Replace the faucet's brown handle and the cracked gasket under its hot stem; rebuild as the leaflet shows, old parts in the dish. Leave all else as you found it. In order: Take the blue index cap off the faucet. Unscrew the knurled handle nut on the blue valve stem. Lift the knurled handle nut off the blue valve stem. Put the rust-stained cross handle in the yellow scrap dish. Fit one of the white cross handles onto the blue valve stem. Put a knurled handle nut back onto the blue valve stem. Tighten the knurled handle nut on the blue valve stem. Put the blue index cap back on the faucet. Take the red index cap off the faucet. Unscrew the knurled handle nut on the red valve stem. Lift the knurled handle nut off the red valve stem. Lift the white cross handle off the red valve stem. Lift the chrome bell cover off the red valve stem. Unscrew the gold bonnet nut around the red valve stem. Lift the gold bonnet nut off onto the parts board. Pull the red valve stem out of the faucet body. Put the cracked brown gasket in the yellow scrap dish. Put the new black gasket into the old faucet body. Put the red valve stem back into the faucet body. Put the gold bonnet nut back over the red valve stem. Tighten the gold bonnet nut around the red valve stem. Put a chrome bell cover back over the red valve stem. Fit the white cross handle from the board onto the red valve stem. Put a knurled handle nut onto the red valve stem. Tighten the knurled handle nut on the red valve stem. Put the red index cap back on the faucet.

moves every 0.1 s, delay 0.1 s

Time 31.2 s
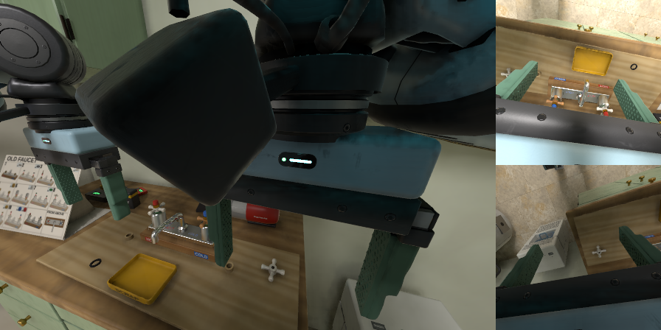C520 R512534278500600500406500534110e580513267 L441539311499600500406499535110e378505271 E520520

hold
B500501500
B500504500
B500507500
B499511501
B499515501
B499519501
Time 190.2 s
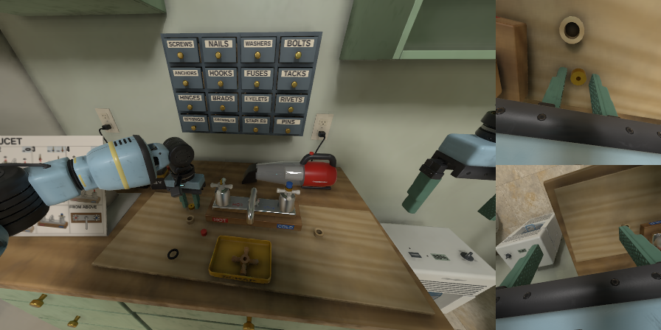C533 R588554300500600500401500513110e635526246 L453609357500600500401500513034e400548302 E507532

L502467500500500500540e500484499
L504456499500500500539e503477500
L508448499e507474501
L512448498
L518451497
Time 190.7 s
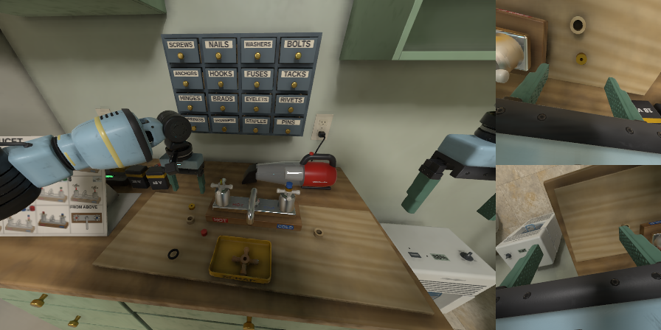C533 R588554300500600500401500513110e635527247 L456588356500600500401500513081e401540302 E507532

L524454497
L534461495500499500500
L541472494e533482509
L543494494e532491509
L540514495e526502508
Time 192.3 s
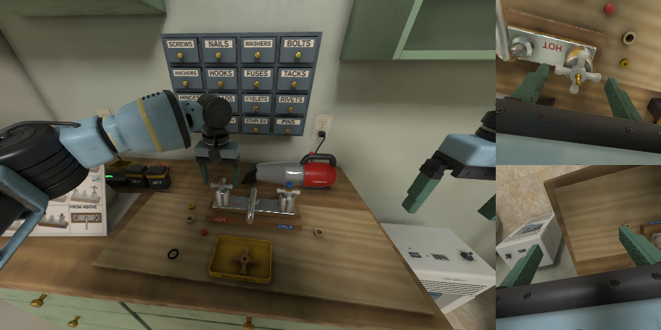C533 R588554300500600500401500513110e635526246 L482580352500600500401500512081e420534308 E507532

L500506500
hold
hold
L500499500500500500480
hold
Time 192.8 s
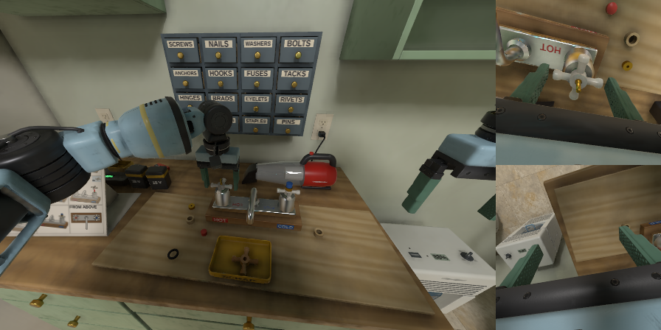C533 R588554300500600500401500513110e635526246 L482583352500600500401500512081e420535308 E507532

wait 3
L500500500500500500492
hold
hold
L500491500
L500481500
L501471500
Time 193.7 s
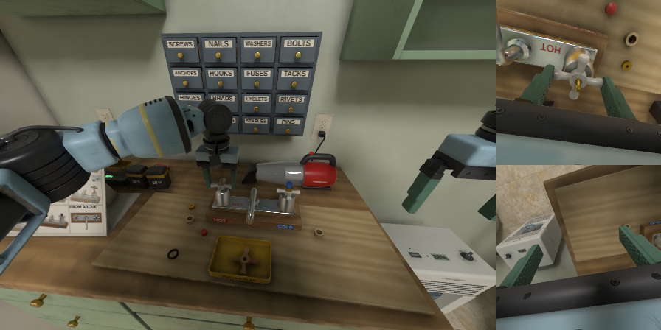C533 R588554300500600500401500513110e635526246 L482582352500600500401500512067e420535308 E507532

L499466499e504482497
L489462494e494479494
L477464488e481482490
L465479481
L457496477
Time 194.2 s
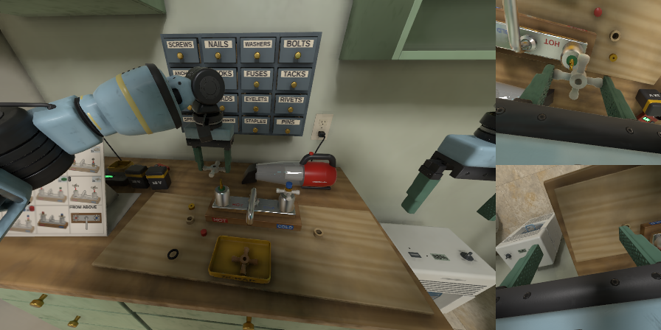C533 R588554300500600499401500513110e635526246 L477564350500600500401500512067e417526306 E507532

L455514476
L457524477
L462534479
L467540482e464519480
L473545485e471519482
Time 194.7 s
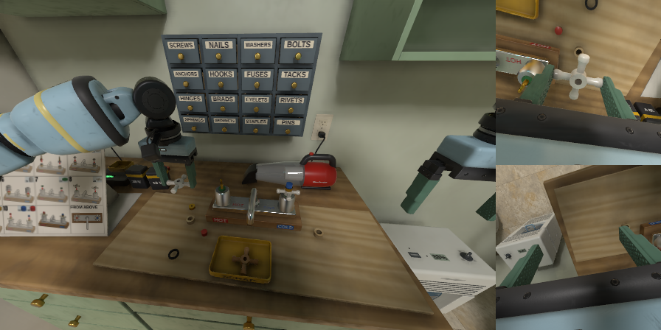C533 R588554300500600500401500513110e636527247 L455572338500600501401500512067e393533296 E507532

L478548488e476520484
L485550491
L490550494
L494542497
L497531499
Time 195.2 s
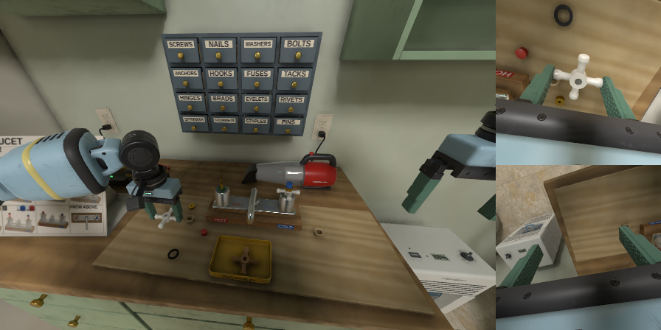C533 R588554300500600500401500513110e636526246 L445598332500600500401500512067e381543289 E507532

L499516499
L500505500
hold
hold
L500504499
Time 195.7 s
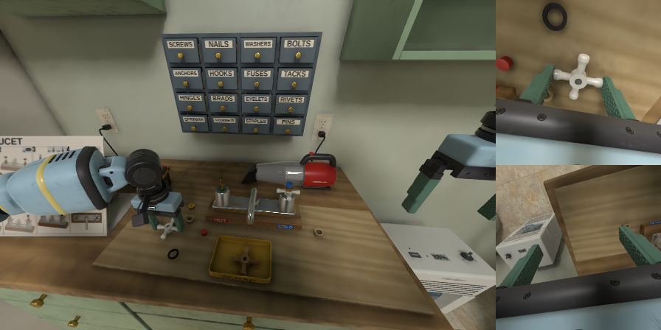C533 R588554300500600500401500513110e635526246 L444606332500600500401500512067e381547289 E507532

L500508499
L500509500
L500507500
hold
hold
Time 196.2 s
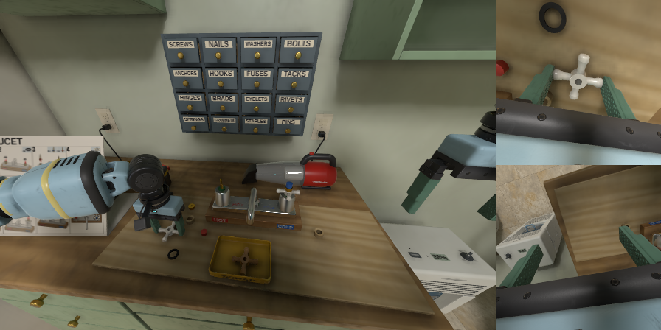C533 R588554300500600500401500513110e635526246 L444610331500600500401500512067e381548289 E507532

L500501500500500500514
hold
L500500500
hold
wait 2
L500489500e500492500
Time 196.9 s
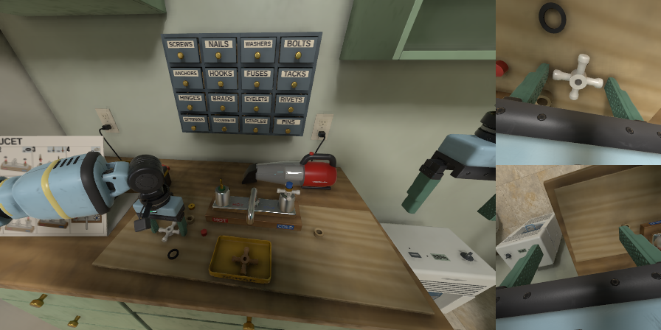C533 R588554300500600500401500513110e635526246 L444610331500600500401500512081e381549289 E507532

L501477500500500500482
L504463502
L508454505
L516451509
L524456513e524477517
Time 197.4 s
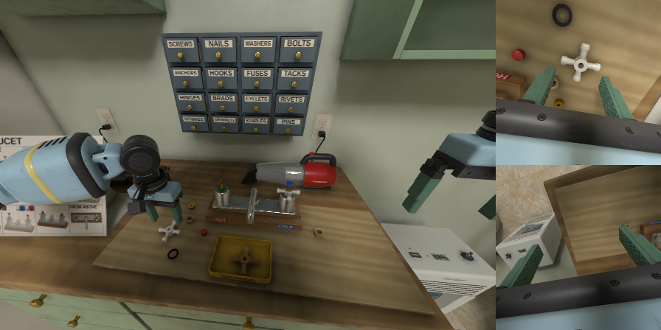C533 R588554300500600500401500513110e635526246 L446595332500600501401500512063e382542290 E507532

L533463518
L539471521
L543481523500501500500
L544488525500501500500
L545499525
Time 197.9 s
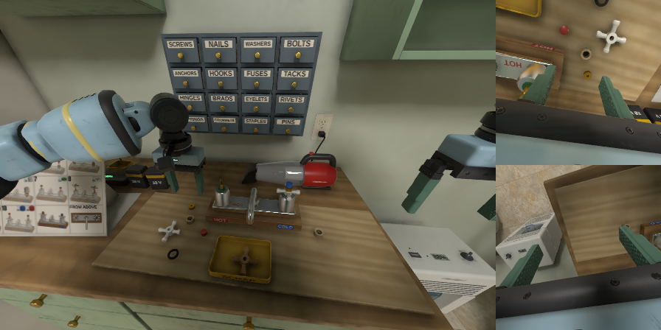C533 R588554300500600500401500513110e635526246 L463577342500600500401500512063e400533301 E507532

L542509523
L530518516
L517521509e516505505
L506514504e506502502
L501504502e500502500
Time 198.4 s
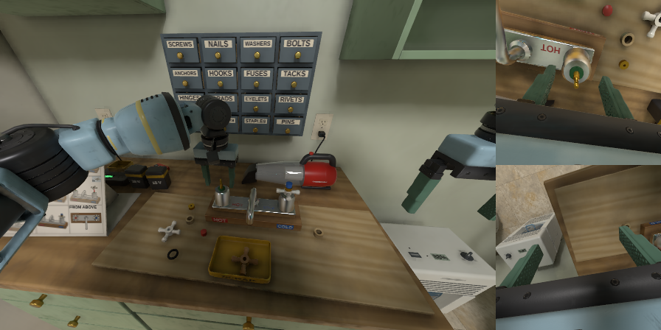C533 R588554300500600500401500513110e635526246 L481580352500600499401500513063e420534308 E507532

hold
hold
L500511500
L500521500
L500520500
